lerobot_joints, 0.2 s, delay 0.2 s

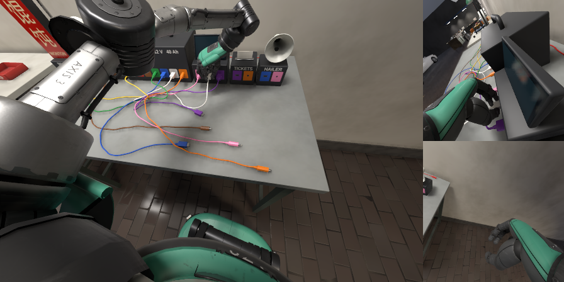R joints 150 84 -84 113 -90 109 -139, 392 -385 360, 1 1 -100, 96 -27 1, 24, tips 15 27 124, 24 66 125, 6 66 125, -10 40 66, -21 39 59. L joints 111 13 -119 48 84 -105 141, 643 249 54, 7 10 -99, 34 -94 -7, 9, tips 14 -36 124, 25 -62 126, 6 -58 125, -10 -43 56, -22 -42 51. Torso joints 177. Base. Head 21 46. Camera 160 29 387, 49 25 -84, 35 -93 -8
{"right_j1.pos": 149.5, "right_j2.pos": 84.2, "right_j3.pos": -84.5, "right_j4.pos": 113.4, "right_j5.pos": -90.2, "right_j6.pos": 109.0, "right_j7.pos": -139.0, "right_grip.pos": 25, "right_thumb_x.pos": 15.2, "right_thumb_y.pos": 27.2, "right_thumb_z.pos": 124.3, "right_index_x.pos": 23.7, "right_index_y.pos": 65.5, "right_index_z.pos": 124.9, "right_middle_x.pos": 6.3, "right_middle_y.pos": 66.3, "right_middle_z.pos": 125.1, "right_ring_x.pos": -9.8, "right_ring_y.pos": 40.2, "right_ring_z.pos": 66.0, "right_little_x.pos": -21.3, "right_little_y.pos": 39.2, "right_little_z.pos": 59.4, "left_j1.pos": 111.2, "left_j2.pos": 13.3, "left_j3.pos": -118.7, "left_j4.pos": 48.2, "left_j5.pos": 84.3, "left_j6.pos": -105.4, "left_j7.pos": 140.6, "left_grip.pos": 10, "left_thumb_x.pos": 13.6, "left_thumb_y.pos": -35.6, "left_thumb_z.pos": 123.9, "left_index_x.pos": 24.6, "left_index_y.pos": -61.6, "left_index_z.pos": 125.5, "left_middle_x.pos": 5.6, "left_middle_y.pos": -58.0, "left_middle_z.pos": 125.0, "left_ring_x.pos": -9.7, "left_ring_y.pos": -42.8, "left_ring_z.pos": 55.8, "left_little_x.pos": -21.9, "left_little_y.pos": -41.7, "left_little_z.pos": 50.7, "t1.pos": 177.2, "forward.pos": 0.0, "left.pos": 0.0, "turn_left.pos": 0.0, "pan.pos": 21.2, "tilt.pos": 45.9}

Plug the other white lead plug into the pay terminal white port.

{"right_j1.pos": 149.1, "right_j2.pos": 83.7, "right_j3.pos": -84.9, "right_j4.pos": 112.9, "right_j5.pos": -90.5, "right_j6.pos": 108.5, "right_j7.pos": -139.2, "right_grip.pos": 25, "right_thumb_x.pos": 15.2, "right_thumb_y.pos": 26.8, "right_thumb_z.pos": 124.0, "right_index_x.pos": 23.8, "right_index_y.pos": 65.9, "right_index_z.pos": 124.7, "right_middle_x.pos": 6.3, "right_middle_y.pos": 67.0, "right_middle_z.pos": 124.8, "right_ring_x.pos": -9.8, "right_ring_y.pos": 39.9, "right_ring_z.pos": 65.6, "right_little_x.pos": -21.0, "right_little_y.pos": 39.1, "right_little_z.pos": 59.3, "left_j1.pos": 109.3, "left_j2.pos": 9.6, "left_j3.pos": -118.8, "left_j4.pos": 40.2, "left_j5.pos": 83.3, "left_j6.pos": -104.0, "left_j7.pos": 136.8, "left_grip.pos": 0, "left_thumb_x.pos": 18.2, "left_thumb_y.pos": -60.3, "left_thumb_z.pos": 113.8, "left_index_x.pos": 22.1, "left_index_y.pos": -47.6, "left_index_z.pos": 120.5, "left_middle_x.pos": 5.4, "left_middle_y.pos": -45.3, "left_middle_z.pos": 119.2, "left_ring_x.pos": -9.9, "left_ring_y.pos": -43.1, "left_ring_z.pos": 55.7, "left_little_x.pos": -21.3, "left_little_y.pos": -40.9, "left_little_z.pos": 51.3, "t1.pos": 177.2, "forward.pos": -0.2, "left.pos": 0.0, "turn_left.pos": 0.0, "pan.pos": 21.2, "tilt.pos": 45.9}
